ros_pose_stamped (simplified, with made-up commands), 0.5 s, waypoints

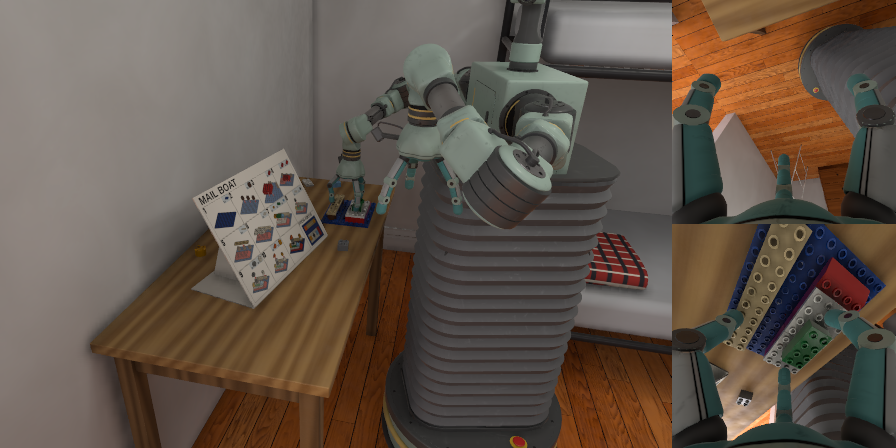R 390 -357 57, 1 1 -100, -98 19 -1, 100, tips 0 -58 146, 50 29 147, -50 30 147. L 300 286 343, 0 0 -100, 0 -100 0, 142, tips 0 82 147, 71 -41 147, -71 -41 147. Base. Camera 482 1143 714, -3 -90 -44, -100 2 2
right_pose: {position: {x: 0.3896, y: -0.3573, z: 0.0569}, orientation: {x: -0.635, y: 0.772, z: -0.002, w: 0.007}}
right_gripper: {position: 0.1003}
right_thumb: {thumb_x: 0.0000, thumb_y: -0.0581, thumb_z: 0.1464}
right_index: {index_x: 0.0503, index_y: 0.0292, index_z: 0.1470}
right_middle: {middle_x: -0.0500, middle_y: 0.0295, middle_z: 0.1468}
left_pose: {position: {x: 0.3001, y: 0.2858, z: 0.3430}, orientation: {x: -1.000, y: 0.000, z: 0.000, w: 0.002}}
left_gripper: {position: 0.1421}
left_thumb: {thumb_x: 0.0000, thumb_y: 0.0820, thumb_z: 0.1466}
left_index: {index_x: 0.0711, index_y: -0.0411, index_z: 0.1465}
left_middle: {middle_x: -0.0711, middle_y: -0.0410, middle_z: 0.1465}
base: {forward: 0.0000, left: 0.0000, turn_left: 0.000}

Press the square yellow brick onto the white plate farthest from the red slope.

right_pose: {position: {x: 0.3904, y: -0.3571, z: 0.1058}, orientation: {x: -0.635, y: 0.772, z: -0.002, w: 0.007}}
right_gripper: {position: 0.1008}
right_thumb: {thumb_x: 0.0000, thumb_y: -0.0583, thumb_z: 0.1463}
right_index: {index_x: 0.0508, index_y: 0.0293, index_z: 0.1470}
right_middle: {middle_x: -0.0504, middle_y: 0.0296, middle_z: 0.1468}
left_pose: {position: {x: 0.3001, y: 0.2857, z: 0.3430}, orientation: {x: -1.000, y: 0.000, z: 0.001, w: -0.001}}
base: {forward: -0.0001, left: 0.0000, turn_left: -0.001}
